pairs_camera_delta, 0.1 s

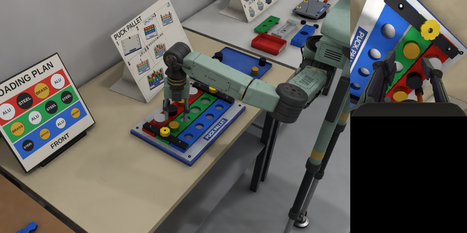R 3 -5 1368, -2 75 66, -100 -1 -1, 52. Base. Camera 985, 1 -75 -66

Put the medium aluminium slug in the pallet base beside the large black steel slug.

position x=+17 y=-36 z=+24 rotation rx=-0.1 ry=+0.1 rz=+0.0 grip=-1 | base forward=+0 left=+0 turn_left=+0.0
